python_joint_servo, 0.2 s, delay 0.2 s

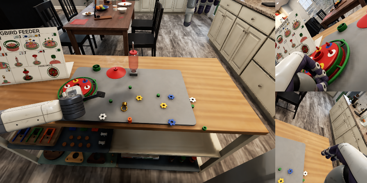R joints 139 29 -97 96 96 -102 85, 500 -120 444, 0 0 -100, 91 -42 0, 96, tips 15 -12 123, 21 106 124, 4 106 125, -13 107 122, -28 104 102. L joints 60 60 -82 126 12 -92 98, 528 302 51, 29 18 -94, -81 -48 -34, 0, tips 15 -41 123, 23 -51 125, 6 -52 124, -9 -41 61, -21 -40 55. Torso joints 648. Base. Head 2 46. Camera 131 3 540, 69 3 -72, 4 -100 0
right.servo_j([2.419, 0.509, -1.692, 1.673, 1.680, -1.784, 1.491])
right.gripper.move(0.096)
right.move_thumb(0.015, -0.012, 0.123)
right.move_index(0.021, 0.106, 0.124)
right.move_middle(0.004, 0.106, 0.125)
right.move_ring(-0.013, 0.107, 0.122)
right.move_little(-0.028, 0.104, 0.102)
left.servo_j([1.055, 1.056, -1.430, 2.199, 0.203, -1.613, 1.717])
left.gripper.move(0.000)
left.move_thumb(0.015, -0.041, 0.123)
left.move_index(0.023, -0.051, 0.125)
left.move_middle(0.006, -0.052, 0.124)
left.move_ring(-0.009, -0.041, 0.061)
left.move_little(-0.021, -0.040, 0.055)
torso.move(0.648)
base.move(0.000, 0.000, 0.000)
head.move(0.042, 0.806)

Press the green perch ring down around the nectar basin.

right.servo_j([2.415, 0.512, -1.694, 1.682, 1.677, -1.780, 1.498])
left.servo_j([1.015, 1.038, -1.463, 2.238, 0.148, -1.658, 1.766])
left.move_thumb(0.015, -0.043, 0.124)
left.move_index(0.024, -0.050, 0.125)
left.move_middle(0.006, -0.051, 0.125)
left.move_ring(-0.009, -0.040, 0.067)
left.move_little(-0.021, -0.039, 0.060)
torso.move(0.651)
